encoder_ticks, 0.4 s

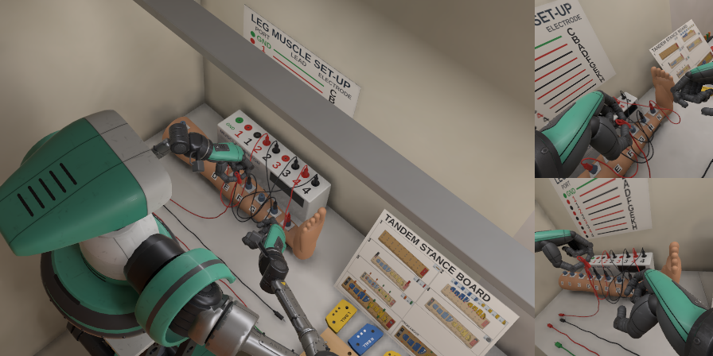R joints 57 72 -97 131 -7 -17 133, 343 -55 1035, -4 79 -61, 100 5 1, 11, tips 17 28 106, 17 66 108, 6 44 74, -10 40 66, -22 39 60. L joints 3 21 -15 131 32 -74 12, 409 66 1080, 9 -33 -94, -90 39 -22, 1, tips 18 -35 106, 19 -56 109, 7 -45 63, -10 -43 56, -22 -42 51. Torso joints 418. Base. Camera -258 -614 2420, 44 38 -81, 71 -70 6
2692,2870,940,3543,1971,1850,3566,11,17,28,106,17,66,108,6,44,74,-10,40,66,-22,39,60,2085,2284,1873,3535,2416,1210,2187,1,18,-35,106,19,-56,109,7,-45,63,-10,-43,56,-22,-42,51,418,0,0,2048

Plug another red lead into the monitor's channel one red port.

2706,2844,814,3564,1973,1700,3392,12,18,28,106,18,66,108,6,43,74,-10,40,66,-21,39,60,2151,2359,1983,3418,2563,1203,2053,0,21,-57,92,23,-34,93,7,-45,63,-10,-44,56,-21,-41,52,417,0,0,2048
